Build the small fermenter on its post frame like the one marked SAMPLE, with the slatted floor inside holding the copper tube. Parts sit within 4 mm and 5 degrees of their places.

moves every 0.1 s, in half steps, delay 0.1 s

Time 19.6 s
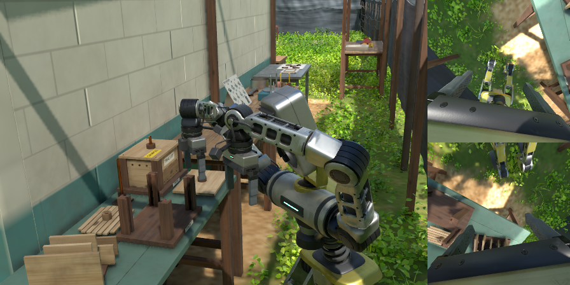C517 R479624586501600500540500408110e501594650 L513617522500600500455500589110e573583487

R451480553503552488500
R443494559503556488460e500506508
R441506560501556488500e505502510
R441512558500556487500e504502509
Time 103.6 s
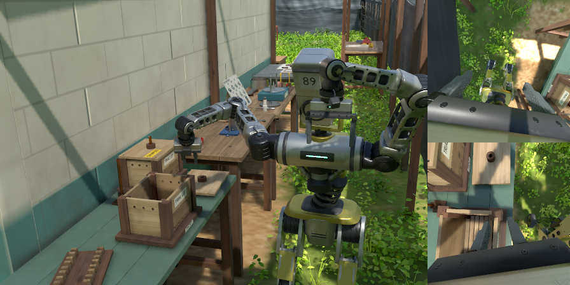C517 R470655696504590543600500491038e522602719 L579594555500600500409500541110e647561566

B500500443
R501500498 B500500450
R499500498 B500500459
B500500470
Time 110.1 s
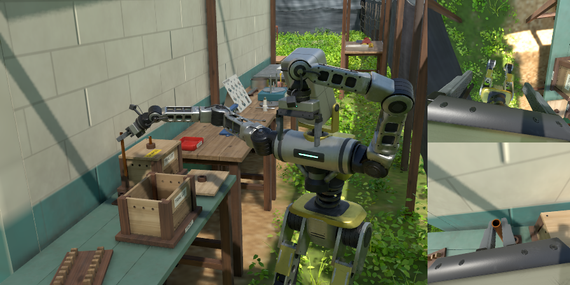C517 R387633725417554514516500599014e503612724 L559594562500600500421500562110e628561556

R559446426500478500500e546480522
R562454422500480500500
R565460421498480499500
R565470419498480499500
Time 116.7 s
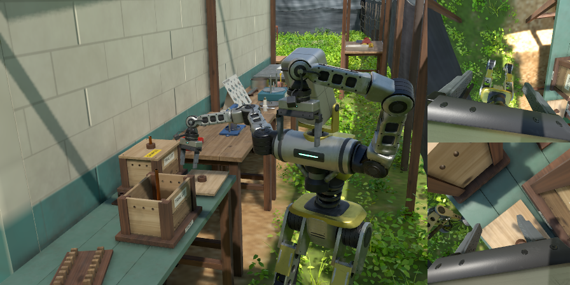C517 R463680749486598484426500567077e539615737 L559594562500600500421500562110e628561556

R539548597522486481500
R539550597524486482500
R536550590525486484500
R532548582523486486500
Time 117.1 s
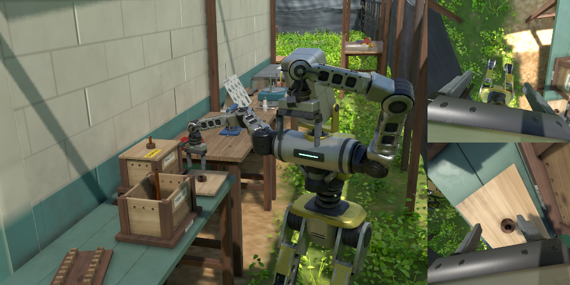C517 R471691771501600500419500558077e533618737 L559594562500600500421500562110e628561556

R523540563518488489500
R514530539512492493500
R505516518
R501506504502500499500
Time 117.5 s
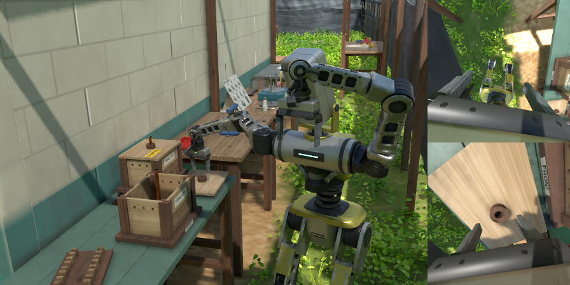C517 R476699783508599512414500552077e528622736 L559594562500600500421500562110e628561556

hold
R500500500
hold
hold
R498512499
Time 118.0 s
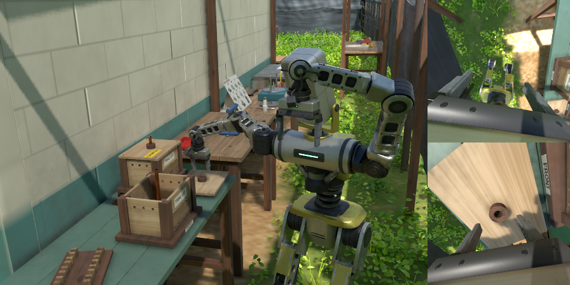C517 R476699783508599513415500552077e527623736 L559594562500600500421500562110e628561556

R498528499
R498540499
R500546500
R500542500
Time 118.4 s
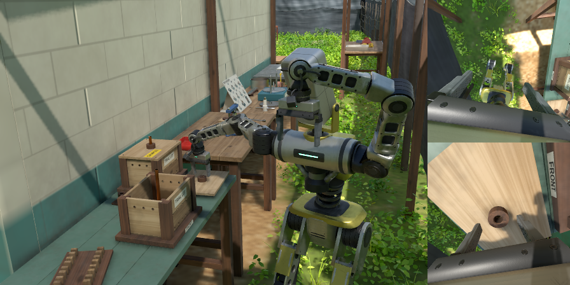C517 R476706783508599513415500552077e526626736 L559594562500600500421500562110e628561556

R500532500
R500516500
hold
R500500500
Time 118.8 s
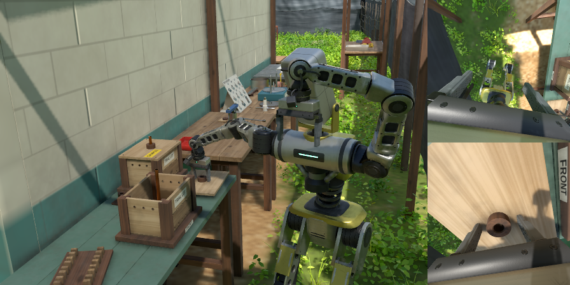C517 R476712783508599513415500552077e524630735 L559594562500600500421500562110e628561556

R500500500499500502460
R500500500499500502460
R500500500500500500460
R500500500500500500460
R500500500500500500490
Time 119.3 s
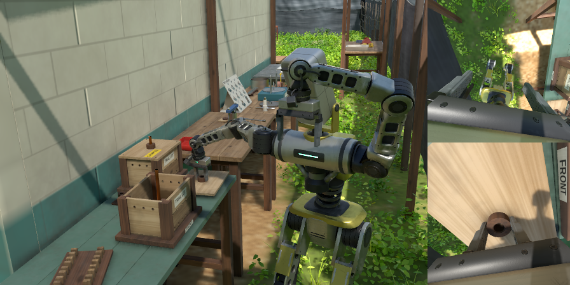C517 R476712783507599513415500552046e525630735 L559594562500600500421500562110e628561556

R500500500500500500490
R500500500500500500490
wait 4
R500486500
R500470500e512486503
R498442493
R494416484
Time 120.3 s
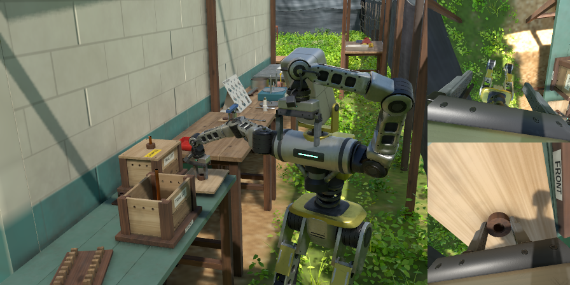C517 R476708783507599512415500552046e526629735 L559594562500600500421500562110e628561556

R489404472
R485404460
R480410448500502500500
R477416441e510452495
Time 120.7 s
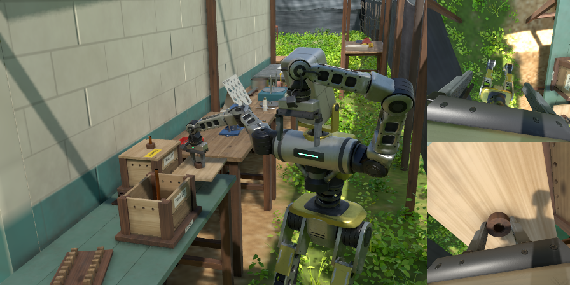C517 R473688775507599513415500552046e530616736 L559594562500600500421500562110e628561556

R475420434e506460493
R472424431
R471428427500500500500
R470432425
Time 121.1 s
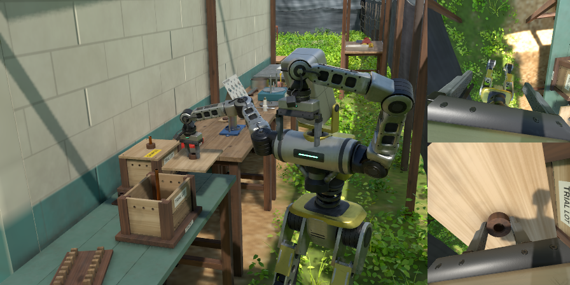C517 R467671761508599513415500553046e531605734 L559594562500600500421500562110e628561556

R470436423
R469440420
R468442418500500500500e477480487
R466444415
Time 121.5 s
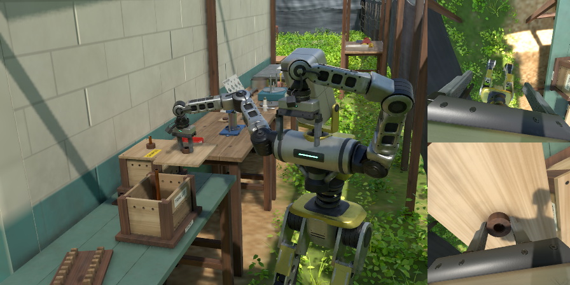C517 R460657743508599513415500553046e528597731 L559594562500600500421500562110e628561556

R466448415
R467450413
R466454411500502500500
R464456410
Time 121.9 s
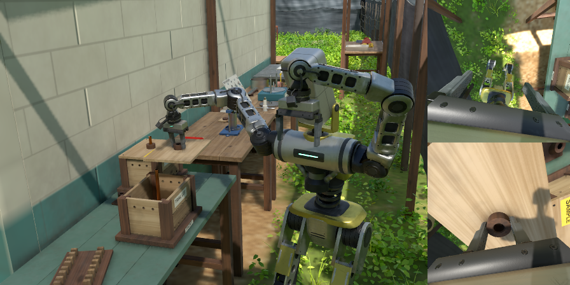C517 R453646724508599513416500554046e521593727 L559594562500600500421500562110e628561556

R464460410
R464462408
R464468408499500502500e451484461
R463474406e451482454
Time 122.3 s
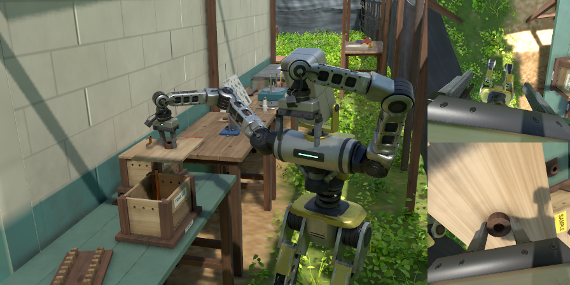C517 R445639704509599513416500554046e510591720 L559594562500600500421500562110e628561556

R463480404e446492451
R463492404e444502450
R466512415e451506454
R472528431
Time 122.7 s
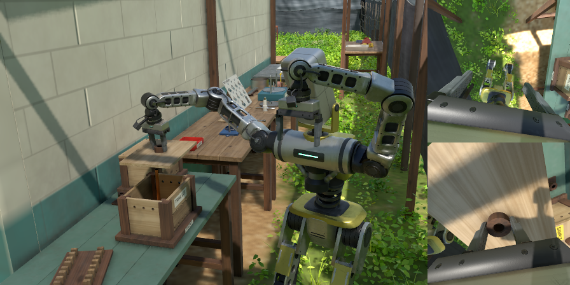C517 R437637683508599513416500555046e498589709 L559594562500600500421500562110e628561556

R483530458
R492524483
R499512498
R500500500500502500500
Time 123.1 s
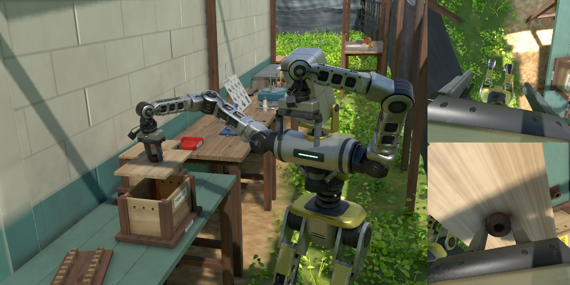C517 R434643676508599513416500554046e492591704 L559594562500600500421500562110e628561556

hold
hold
R502496501
hold
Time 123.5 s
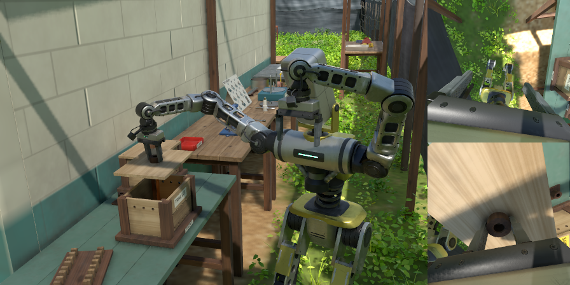C517 R433643676508599513417500555046e492591704 L559594562500600500421500562110e628561556

hold
R502506501499498502500
R502516501
R502524499
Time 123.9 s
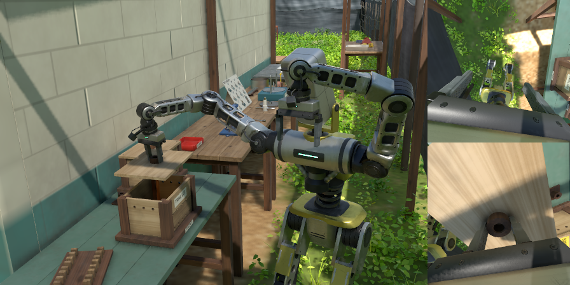C517 R434645676507599513416499554046e492592705 L559594562500600500421500562110e628561556

R500524500
R500522500
R502516501
R502508499
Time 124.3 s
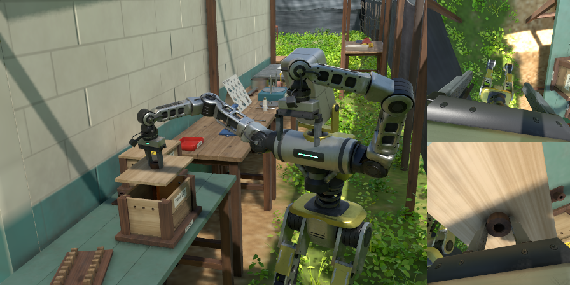C517 R434651676507599513416499554046e492594706 L559594562500600500421500562110e628561556

hold
hold
hold
R500506500
R500520500
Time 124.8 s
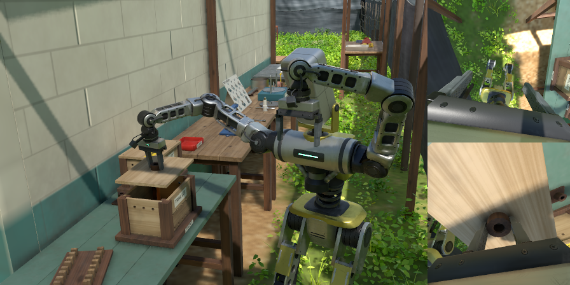C517 R434652676507599513416499554046e491595706 L559594562500600500421500562110e628561556

R500540500
R500552500498500499500
R502546501
R499530502
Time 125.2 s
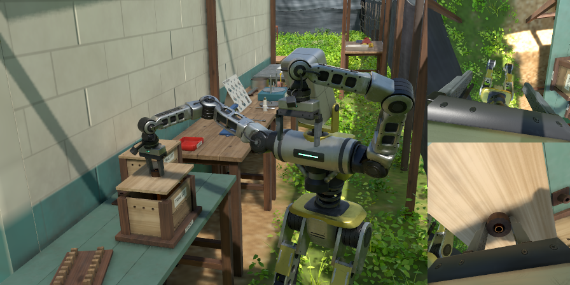C517 R434661676508599512416500555046e490598707 L559594562500600500421500562110e628561556

R500520500
R502514501
R502510501
R500508500
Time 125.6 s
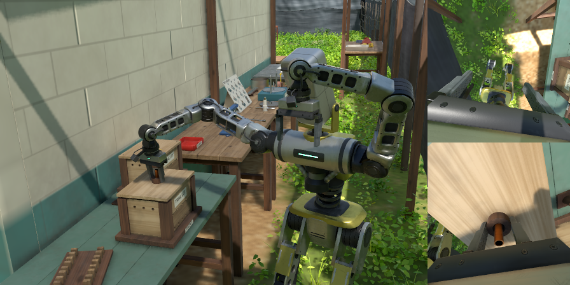C517 R434667676508599512416500555046e490600707 L559594562500600500421500562110e628561556

hold
hold
hold
R502500499500500500530
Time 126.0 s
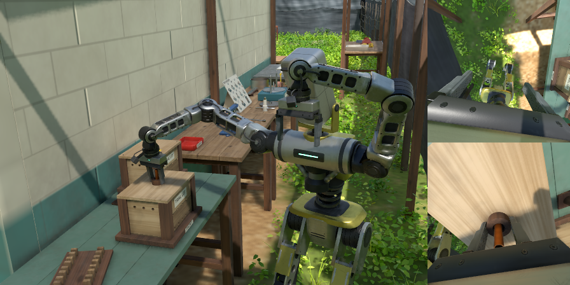C517 R433668676508599512416500555046e489601707 L559594562500600500421500562110e628561556

hold
R500500500
hold
hold
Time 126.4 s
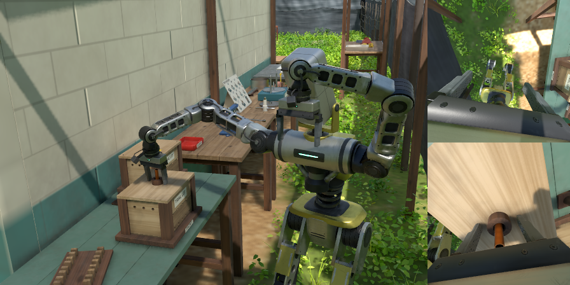C517 R434668676508599512416500555076e489601707 L559594562500600500421500562110e628561556

hold
R502488499
R504472499
R513448498
R524428495
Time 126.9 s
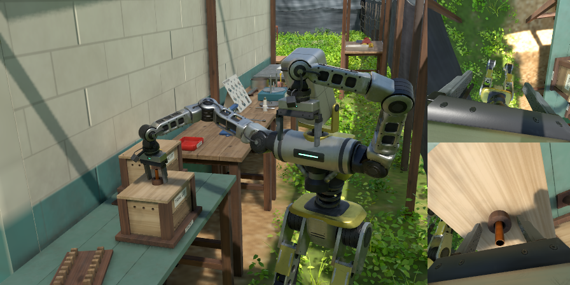C517 R434665676508599512416500555076e490599707 L559594562500600500421500562110e628561556

R538416492
R546412491
R549420489
R549434489
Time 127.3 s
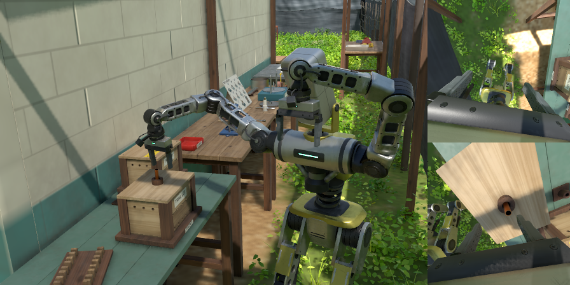C517 R442648674507599512416500554076e497590709 L559594562500600500421500562110e628561556

R538464492
R524490495
R511502497
hold
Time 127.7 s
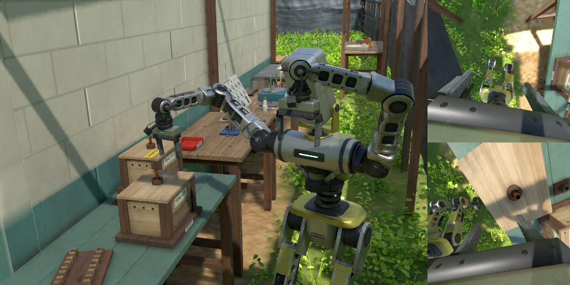C517 R450639672507599512416500554076e502586711 L559594562500600500421500562110e628561556

R500500500
hold
hold
hold
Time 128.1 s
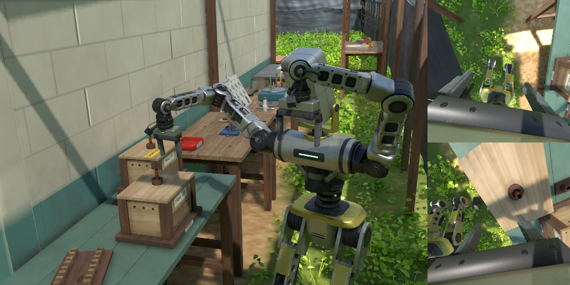C517 R450639672508599512416500555076e502586711 L559594562500600500421500562110e628561556

hold
hold
hold
hold
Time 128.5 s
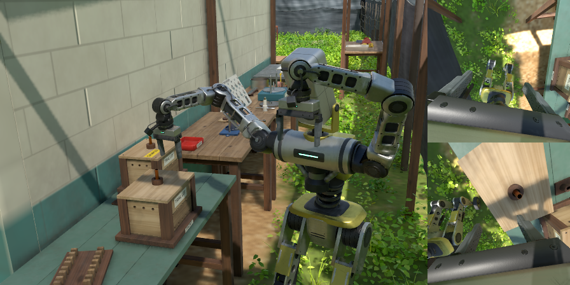C517 R450639672508599512416500555076e502586711 L559594562500600500421500562110e628561556

done
